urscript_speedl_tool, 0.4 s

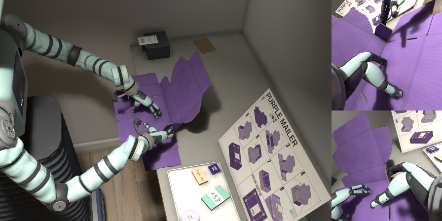R -28 1031 824, -9 42 90, 97 24 -1, 81, tips 13 -11 103, 17 91 103, 3 89 105. L -84 1094 941, 3 100 -1, -95 3 31, 81, tips 13 10 103, 17 -89 104, 3 -90 105. Base. Camera 1956, 0 75 66, 100 0 0

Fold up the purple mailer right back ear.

speedl(in_tool([0.021, 0.006, 0.127, -0.02, 0.36, 0.05]), a=5) # right
rq_move(0) # right
set_thumb([0.000, 0.000, 0.000]) # right
set_index([0.000, 0.000, 0.000]) # right
set_middle([0.000, 0.000, 0.000]) # right
speedl(in_tool([-0.001, 0.001, -0.001, 0.00, 0.00, 0.00]), a=5) # left
rq_move(0) # left
set_thumb([0.000, -0.010, 0.001]) # left
set_index([0.000, 0.000, 0.000]) # left
set_middle([0.000, 0.000, 0.000]) # left
set_base([0.000, 0.000, 0.000])
